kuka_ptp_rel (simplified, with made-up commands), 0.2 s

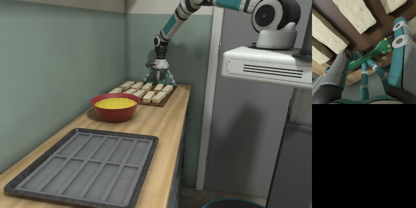R joints 26 68 62 0 50 48, 673 -292 845, 0 0 -100, 28 -96 0, 18, tips 0 -16 147, 99 -32 140, 8 14 146, -9 15 147, -100 -32 140. Torso joints 764. Base. Camera -24 902 1205, 49 -80 -34, -85 -52 2

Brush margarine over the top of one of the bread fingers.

PTP_REL {A1 -0.03, A2 -2.52, A3 1.44, A4 0.00, A5 1.06, A6 0.03}
GRIP(2.9)
SET_index({index_x -3.9, index_y 0.9, index_z 1.8})
SET_middle({middle_x 1.0, middle_y -1.1, middle_z -0.1})
SET_little({little_x 2.4, little_y 1.2, little_z 1.8})
